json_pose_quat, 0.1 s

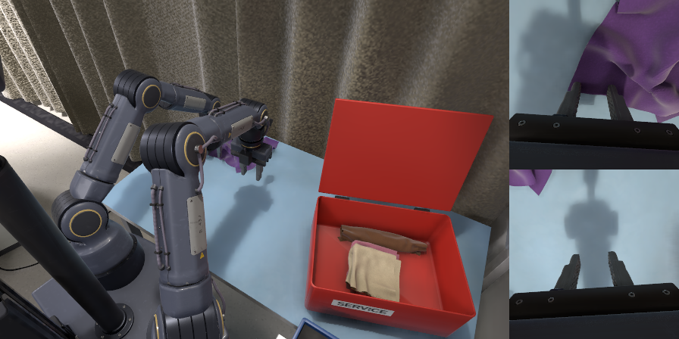R 491 14 148, 0 0 -100, 22 -98 0, 41. L 576 280 14, 0 0 -100, 34 -94 0, 38. Base. Camera -22 -437 868, 53 45 -72, 65 -76 0
{"right": {"position": [0.491, 0.014, 0.148], "rotation": [0.001, -0.994, -0.111, 0.001], "gripper": 0.041}, "left": {"position": [0.576, 0.280, 0.014], "rotation": [0.002, 0.985, 0.174, 0.000], "gripper": 0.038}, "base": [0.000, 0.000, 0.000]}

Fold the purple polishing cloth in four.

{"left": {"position": [0.575, 0.280, 0.011]}}
